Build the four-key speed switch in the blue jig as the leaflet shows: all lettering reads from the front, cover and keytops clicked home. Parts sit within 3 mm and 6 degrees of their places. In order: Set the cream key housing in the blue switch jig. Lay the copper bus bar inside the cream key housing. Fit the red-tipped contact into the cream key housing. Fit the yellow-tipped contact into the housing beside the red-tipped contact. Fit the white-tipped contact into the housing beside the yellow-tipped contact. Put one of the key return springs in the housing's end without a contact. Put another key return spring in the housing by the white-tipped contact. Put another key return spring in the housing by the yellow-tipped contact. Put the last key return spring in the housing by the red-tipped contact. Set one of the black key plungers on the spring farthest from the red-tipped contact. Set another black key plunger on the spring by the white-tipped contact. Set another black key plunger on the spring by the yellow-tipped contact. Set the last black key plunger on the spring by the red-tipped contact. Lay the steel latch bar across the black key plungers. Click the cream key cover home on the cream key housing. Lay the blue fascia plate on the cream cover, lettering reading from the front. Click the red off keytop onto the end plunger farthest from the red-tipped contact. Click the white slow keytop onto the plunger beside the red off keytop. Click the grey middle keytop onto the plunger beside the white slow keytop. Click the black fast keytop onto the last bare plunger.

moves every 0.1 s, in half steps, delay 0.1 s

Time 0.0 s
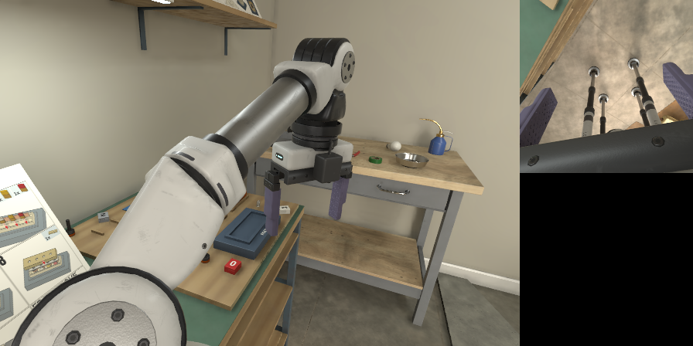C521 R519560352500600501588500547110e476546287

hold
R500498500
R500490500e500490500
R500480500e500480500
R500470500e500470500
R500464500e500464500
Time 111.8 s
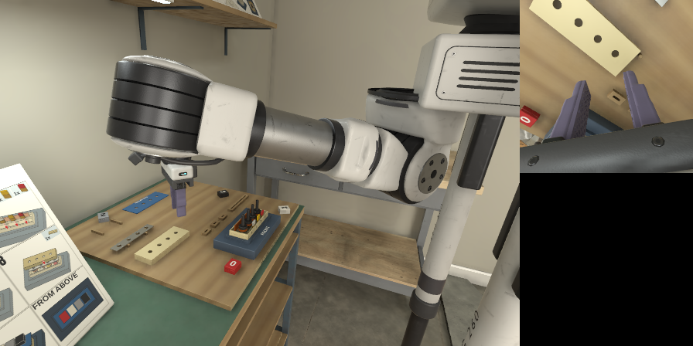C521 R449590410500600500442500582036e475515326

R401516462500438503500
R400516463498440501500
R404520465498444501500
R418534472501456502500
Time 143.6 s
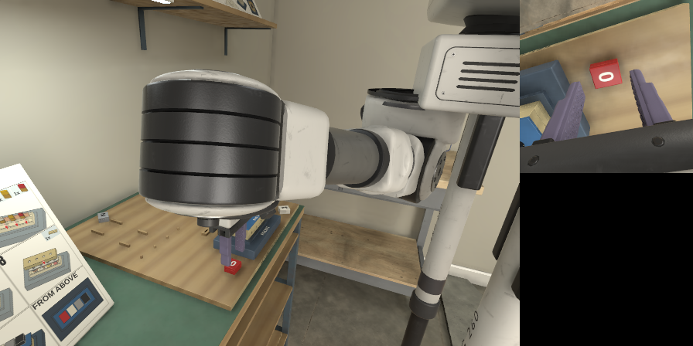C521 R489602386499600500456499410048e492516300

R500524500
R500528500
R500522500
R500512500
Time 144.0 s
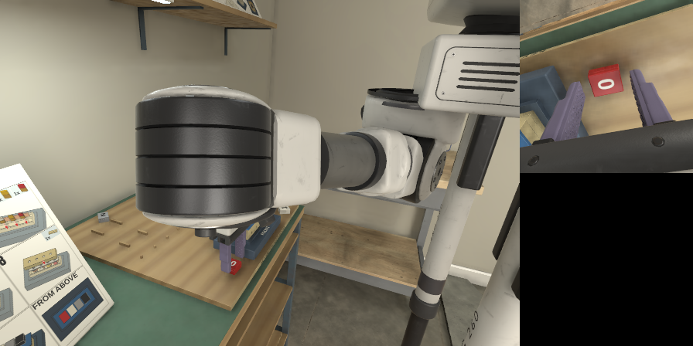C521 R489607386499600500456499410048e490519301

R500506500
hold
hold
R500500500500502500460
R500500500500502500460
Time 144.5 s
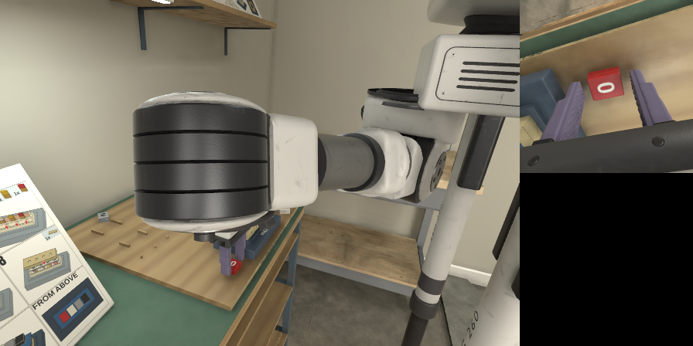C521 R489608386499600500456499410048e490519301

R500500500500500500460
hold
R500500500500500500462
hold
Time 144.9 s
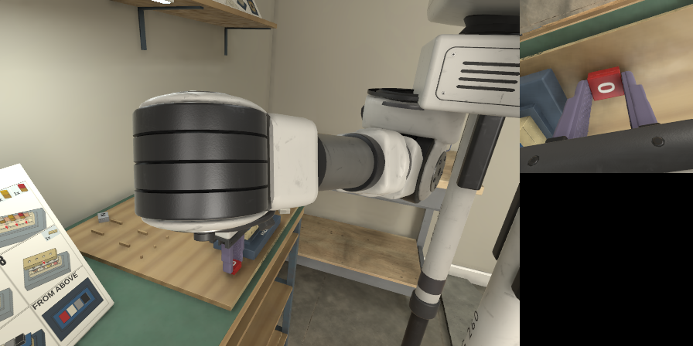C521 R489608386499600500456499410031e490519301

hold
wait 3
R500486500500504500500
R500468503500512500500
R502446506500538500500
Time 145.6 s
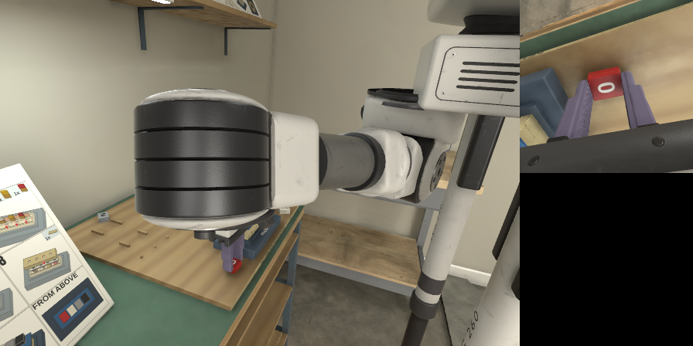C521 R489605386499600500453499412031e491517301

R505434512500564500500
R507430518502584499500
R507432525502592499500
R509438536502596499500
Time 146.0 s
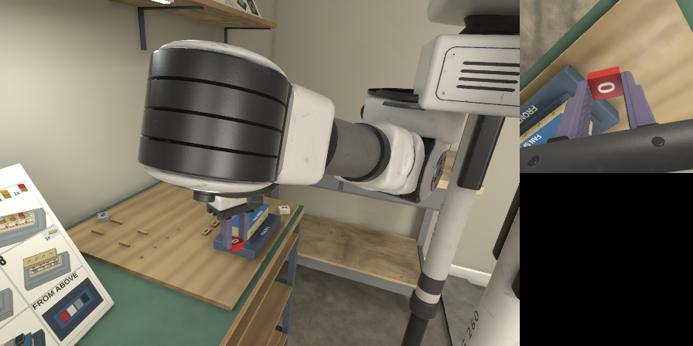C521 R490591389499600500415499448031e492511302

R510444546500598500500
R506452555500596500500
R501460558500592500500
R503472560500576500500
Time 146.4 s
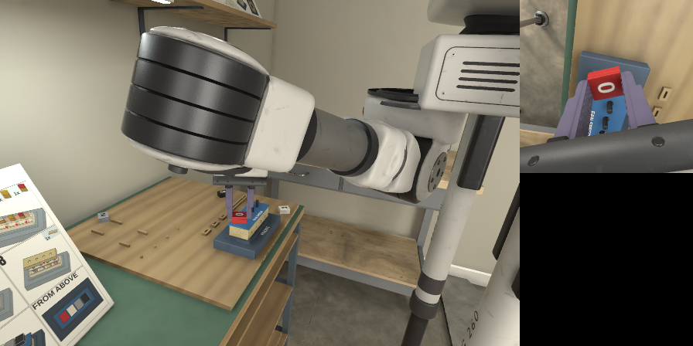C521 R491582398499600500400499504031e488509308

R504482556500556500500
R502498537500530500500
R500510518500512500500
R498514504
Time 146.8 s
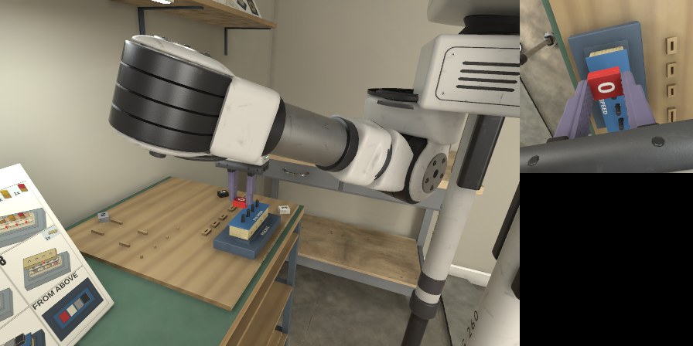C521 R492580408499600500407499537031e480511319

R498510501
hold
hold
hold
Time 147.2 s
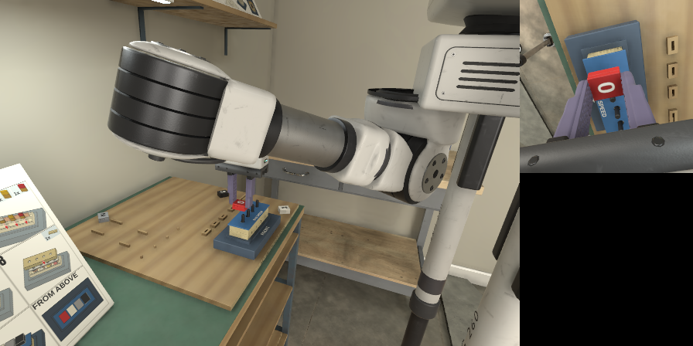C521 R491581408499600500407499537031e479511320

R506514511
R512526521
R511528520
R502520509
R500516500
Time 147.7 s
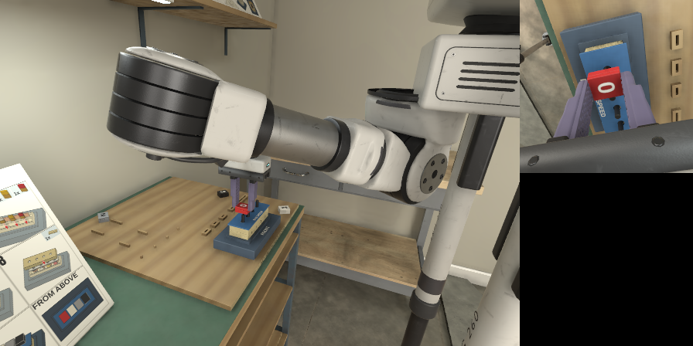C521 R493585411499600500407499538031e477513324

R500514500
R500514500
R500514500
hold
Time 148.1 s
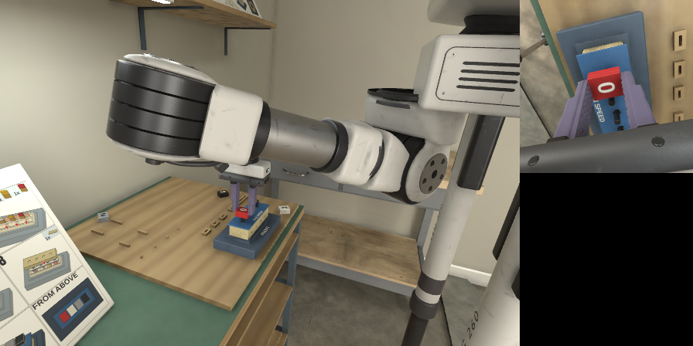C521 R493588411499600500407499537031e476514324

hold
hold
R500510500
R500518500
R500526500
